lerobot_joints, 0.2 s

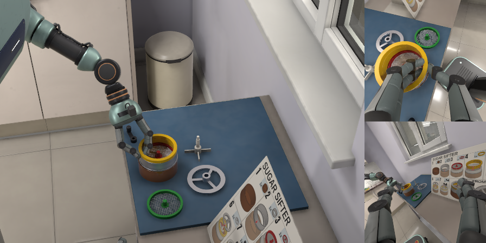R joints -4 24 77 115 -75 4, 450 -189 245, 34 94 -7, 88 -34 -34, 126, tips 0 -75 146, 12 74 147, -12 74 147. L joints -36 29 102 69 -38 16, 310 265 92, 47 -47 -75, -77 -64 -7, 2, tips 0 10 145, 12 -9 147, -12 -10 146. Torso joints 836. Camera 648 -853 1266, -14 72 -67, 98 19 0
{"right_j1.pos": -4.4, "right_j2.pos": 24.0, "right_j3.pos": 76.8, "right_j4.pos": 115.1, "right_j5.pos": -75.0, "right_j6.pos": 4.0, "right_grip.pos": 100, "right_thumb_x.pos": 0.0, "right_thumb_y.pos": -74.9, "right_thumb_z.pos": 145.6, "right_index_x.pos": 11.5, "right_index_y.pos": 73.6, "right_index_z.pos": 146.7, "right_middle_x.pos": -11.5, "right_middle_y.pos": 73.6, "right_middle_z.pos": 146.7, "left_j1.pos": -36.4, "left_j2.pos": 29.1, "left_j3.pos": 102.0, "left_j4.pos": 68.8, "left_j5.pos": -37.8, "left_j6.pos": 16.2, "left_grip.pos": 2, "left_thumb_x.pos": 0.0, "left_thumb_y.pos": 9.7, "left_thumb_z.pos": 144.9, "left_index_x.pos": 11.5, "left_index_y.pos": -9.1, "left_index_z.pos": 146.7, "left_middle_x.pos": -11.5, "left_middle_y.pos": -9.6, "left_middle_z.pos": 146.1, "t1.pos": 836.3}

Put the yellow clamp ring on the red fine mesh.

{"right_j1.pos": -4.4, "right_j2.pos": 24.0, "right_j3.pos": 76.8, "right_j4.pos": 115.1, "right_j5.pos": -75.0, "right_j6.pos": 4.0, "right_grip.pos": 100, "right_thumb_x.pos": 0.0, "right_thumb_y.pos": -74.9, "right_thumb_z.pos": 145.6, "right_index_x.pos": 11.5, "right_index_y.pos": 73.6, "right_index_z.pos": 146.8, "right_middle_x.pos": -11.5, "right_middle_y.pos": 73.6, "right_middle_z.pos": 146.8, "left_j1.pos": -36.4, "left_j2.pos": 29.1, "left_j3.pos": 102.0, "left_j4.pos": 68.8, "left_j5.pos": -37.7, "left_j6.pos": 16.2, "left_grip.pos": 0, "left_thumb_x.pos": 0.0, "left_thumb_y.pos": 11.2, "left_thumb_z.pos": 144.9, "left_index_x.pos": 11.5, "left_index_y.pos": -9.2, "left_index_z.pos": 146.7, "left_middle_x.pos": -11.5, "left_middle_y.pos": -9.6, "left_middle_z.pos": 146.2, "t1.pos": 836.3}
